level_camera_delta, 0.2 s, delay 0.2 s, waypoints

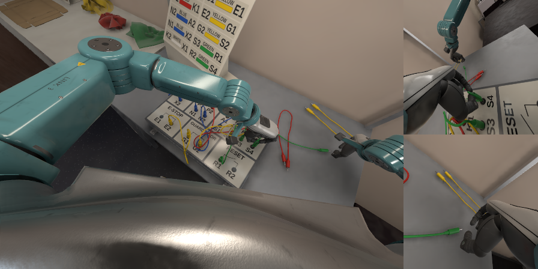R 524 496 173, 0 100 0, 81 0 59, 9, tips 18 30 106, 18 64 108, 7 43 74. L 193 433 184, 7 100 -3, -99 7 9, 0, tips 17 -39 106, 18 -57 108, 6 -45 63. Base. Camera 1353, 0 90 44, 100 0 0

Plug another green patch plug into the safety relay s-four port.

R500500500500500500499t500500500i500499499m500500500 L501498501502500498500t502491495i502510494m500500500 B500501500
